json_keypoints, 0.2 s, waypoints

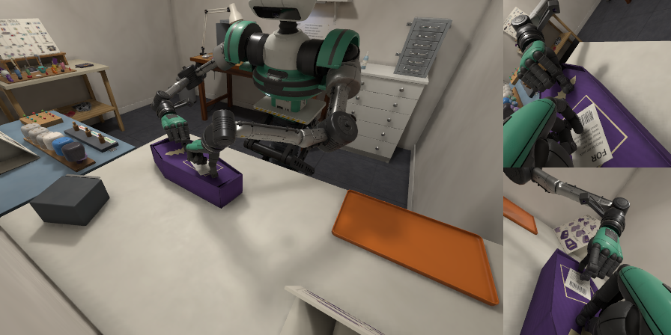R 502 -103 856, 18 52 -83, 28 79 55, 0, tips 8 50 121, 18 46 124, 6 44 70, -10 41 62, -21 40 56. L 546 32 852, 8 -9 -99, 33 94 -6, 29, tips 16 -16 107, 16 -77 107, 6 -44 75, -10 -40 66, -22 -39 60. Base. Camera 917 463 1272, -66 -47 -59, -60 80 3
{"right": {"points": [480.7, -166.3, 956.0, 499.7, -111.3, 850.5, 505.3, -95.6, 861.6], "thumb": [7.8, 49.6, 121.3], "index": [17.7, 46.0, 123.9], "middle": [6.1, 44.5, 69.5], "ring": [-9.5, 41.1, 61.5], "little": [-21.3, 40.0, 55.6]}, "left": {"points": [536.5, 43.0, 971.5, 554.1, 54.7, 850.9, 538.0, 8.8, 853.9], "thumb": [16.3, -16.5, 106.7], "index": [16.1, -76.8, 107.5], "middle": [6.1, -43.7, 74.6], "ring": [-9.8, -40.1, 65.8], "little": [-21.6, -39.0, 59.8]}, "base": [0.0, 0.0, 0.000]}

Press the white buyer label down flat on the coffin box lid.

{"right": {"points": [482.2, -164.9, 950.9, 500.6, -110.4, 845.1, 506.2, -94.5, 856.2], "thumb": [15.8, 50.4, 122.0], "index": [18.6, 39.6, 121.5], "middle": [6.1, 44.2, 68.9], "ring": [-9.6, 41.3, 61.5], "little": [-21.0, 40.0, 55.4]}, "left": {"points": [537.6, 43.9, 966.2, 555.3, 56.7, 845.7, 539.2, 11.1, 848.3], "thumb": [16.5, -16.5, 106.6], "index": [16.0, -76.9, 107.5], "middle": [6.3, -43.7, 74.1], "ring": [-9.9, -40.0, 66.3], "little": [-21.2, -39.1, 59.4]}, "base": [0.0, 0.1, 0.000]}
